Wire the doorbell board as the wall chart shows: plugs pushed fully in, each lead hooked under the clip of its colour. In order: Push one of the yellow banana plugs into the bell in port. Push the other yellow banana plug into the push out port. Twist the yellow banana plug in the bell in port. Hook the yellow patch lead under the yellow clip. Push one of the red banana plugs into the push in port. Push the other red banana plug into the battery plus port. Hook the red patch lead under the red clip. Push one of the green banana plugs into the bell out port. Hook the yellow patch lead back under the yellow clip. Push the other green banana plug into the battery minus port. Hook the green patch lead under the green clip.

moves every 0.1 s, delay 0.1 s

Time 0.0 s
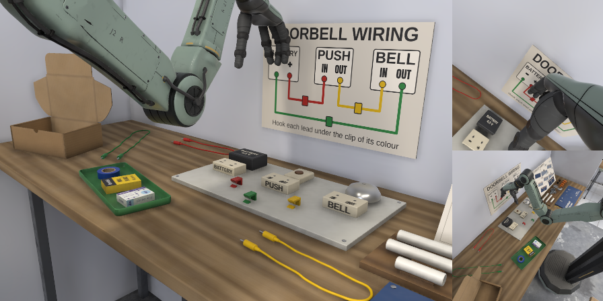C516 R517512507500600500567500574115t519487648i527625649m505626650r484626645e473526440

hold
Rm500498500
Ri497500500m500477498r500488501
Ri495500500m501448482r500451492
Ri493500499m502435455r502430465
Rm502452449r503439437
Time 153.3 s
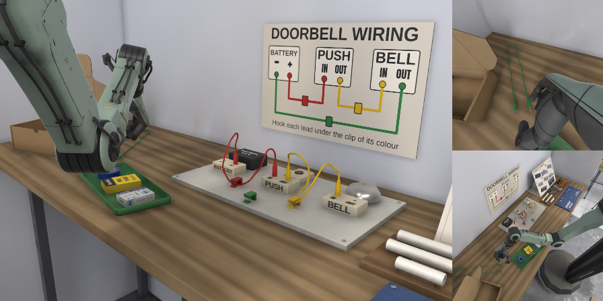C516 R414568537436577496550545574033t521521632i521592634m508552590r486548579e433544434

R488514536497496496500
R490515531497496496500
R493517524498497496500
R497517515499499497500
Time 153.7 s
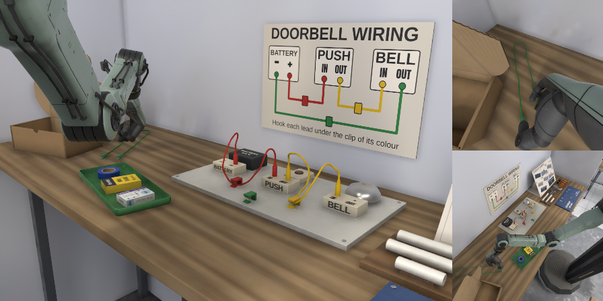C516 R410574549440579488548547574033t521521632i521592634m508552590r486548579e431535445

R499515507500500498500
R500514504500500499500
R501514503500500499500
R510509499500499499500
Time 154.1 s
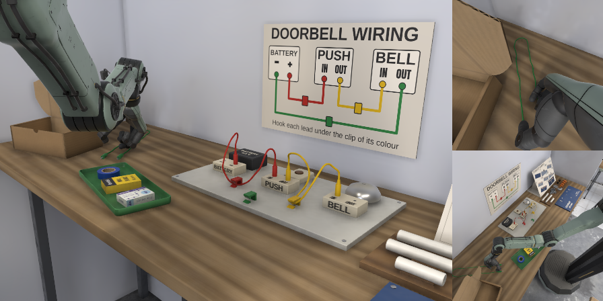C516 R409581553442580486548547574033t521521632i521592634m508552590r486548579e430531449

R521503493500498499500
R527502490500498500500i500501500
R529501490500498501500
R529501490500497500500
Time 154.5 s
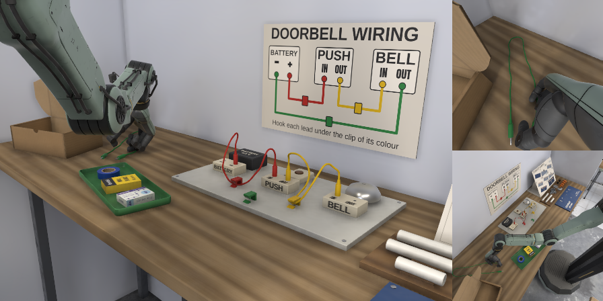C516 R418583550443581485546546576032t521521632i522591633m508552590r486548579e433532448

R528502490499497500500
R527501488499496500500
R528501485499494500500i499502500
R529501483499494500500
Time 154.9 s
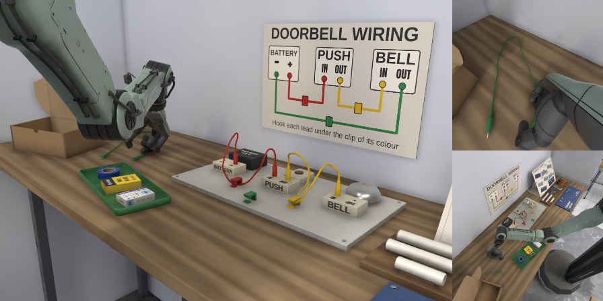C516 R430583545445581482541546579032t521521632i522591633m508552590r486548579e439534445

R528501483499494501500
R527501483499494501500
R528501483499494500500i499501500
R528501483499494500500
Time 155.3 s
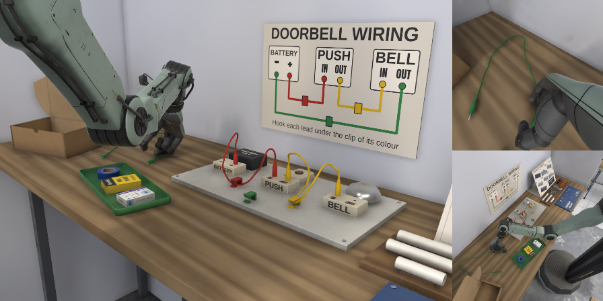C516 R442583538446581477534546582033t521521632i521592633m508552590r486548579e445536442

R528501483499493500500
R528501483499493500500
R527501484499494500500i499500500
R515497491
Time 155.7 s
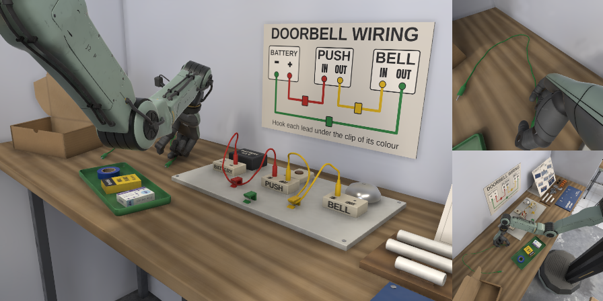C516 R454583530449581471525546585033t521521632i521592633m508552590r486548579e451537439

R500492499500499500500t500502498i500498498
R494491502507497499500t501505496i501495497
R494492502515495498500t501508497i501491498
R495494500520494497500t501510498i502490499
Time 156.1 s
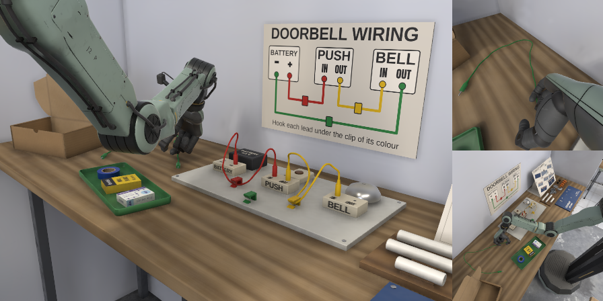C516 R455580530452584475522539590028t522524630i522589631m508552590r486548579e452539437

R495494499521494497500i501494500
R495495499521494497500t500505500i501495500
R495495500520495498500t500499500i500496500
R497497500513497499500t500499500
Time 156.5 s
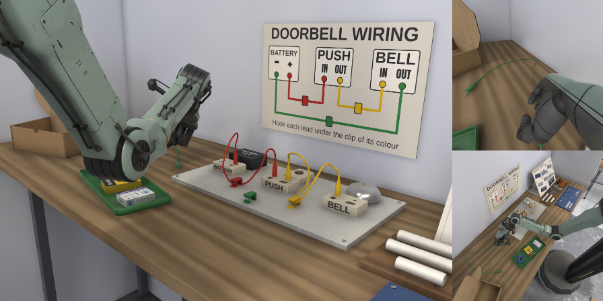C516 R453577531457591499514508599015t522533629i523580631m508552590r486548579e448548425

Rt500501500
Rt500504500
Rt500501499i500498499m500500499
R500500500500499499500t500501500i500500499
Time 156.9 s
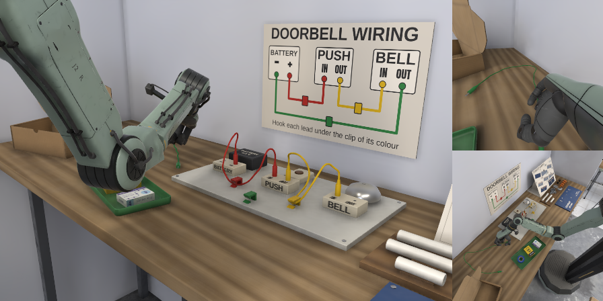C516 R453577531458591505512500599012t522534629i523578631m508552590r486548579e447551421

R502498497504491495500i500499500
R504496494508482490500t500503499i500497499m500500498r500500499
R505496493509479488500t501505498i501494498m500500496r500500496
R504497494509478488500t500501500i500501500m499500501r500500501
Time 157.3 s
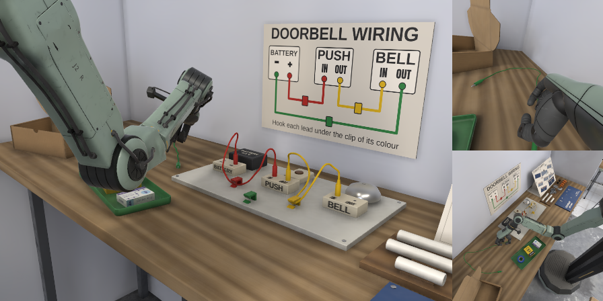C516 R454576530467594506494492599010t522535628i524576630m508553588r486548579e448551420

R502498495509478488500t500499501r500500502
R502498495509478488500
R503498494509478488500m500500501
R503498494509478488500
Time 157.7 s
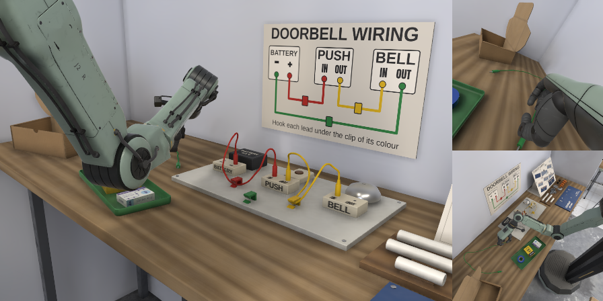C516 R456575527485598512455482587010t522535629i524577630m508552590r486548580e450550421

R503498495509478488500
R503499495509478488500
R503499494509478487500
R503499494509478487500
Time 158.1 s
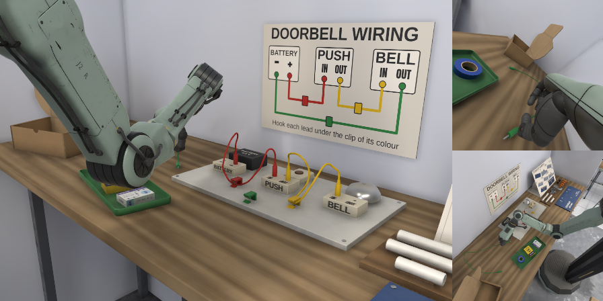C516 R458575525498597523425483564011t522535629i524577630m508552590r486549580e451549422

R504499494509478488500
R504500493509479488500
R505500493509479488500
R506501492509479488500
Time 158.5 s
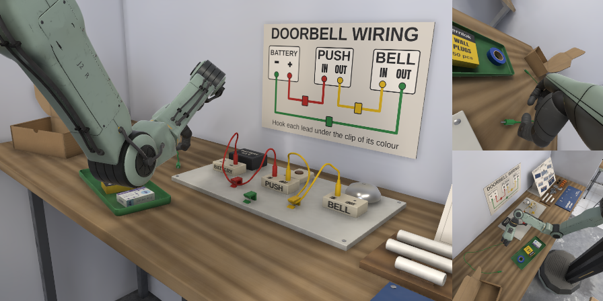C516 R460574523505593536408491538011t522535629i524577630m508552590r486549580e452549422

R508504493507483491500
R509507494504489494500
R506505497501495497500
R502502499
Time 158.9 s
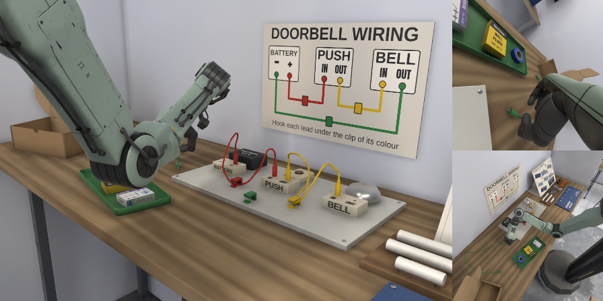C516 R463576521507588547401500516011t522535629i524577630m508552590r486549580e453549421

hold
hold
R501511505500499500500
R502521510500498500500
R501523509
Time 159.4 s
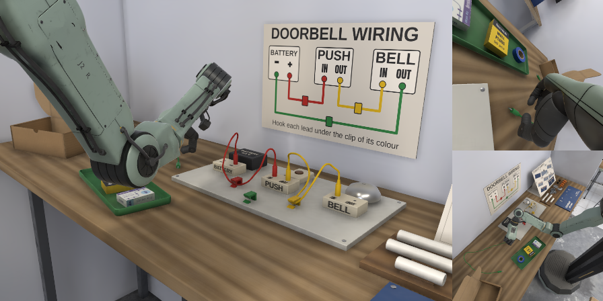C516 R464578521507588546401500515011t522535629i524577630m508552590r486549580e453549422

R501518506
R500514502
R500510500
hold
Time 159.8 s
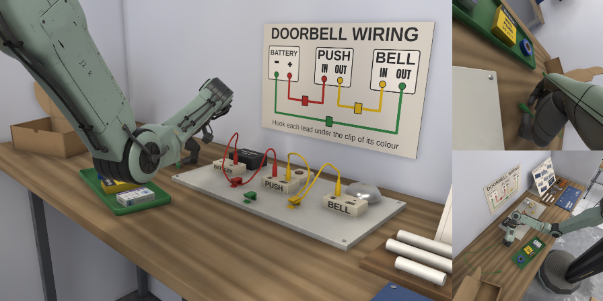C516 R464587524506589546401500514011t522535629i524577630m508552590r486549580e453548423

R500503499
hold
Ri500501501
hold
R500501500
Rt500501500i500499501
Rt500505500i500496501
hold
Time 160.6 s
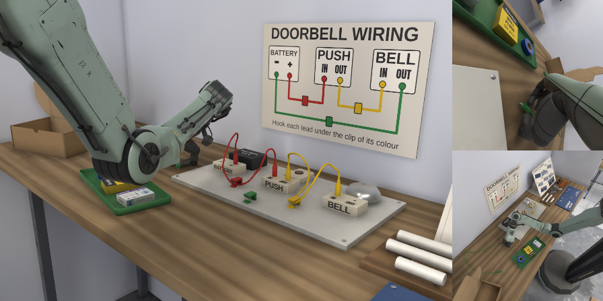C516 R464587524506588546401500514009t522536629i523577630m508552590r486549580e453548423

Ri500496500
R501501500i501495500
Ri501495500
Rt500501500
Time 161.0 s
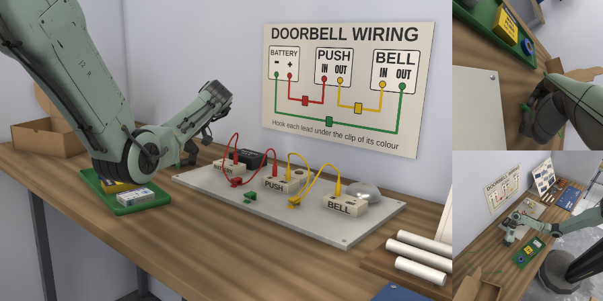C516 R464587524506588546401500514003t522540629i524572630m508552590r486549580e453548423

Rt500503500i500496500
Rt500504500i500496500
Rt500504500i500496501
Rt500501499i500499499r500500499
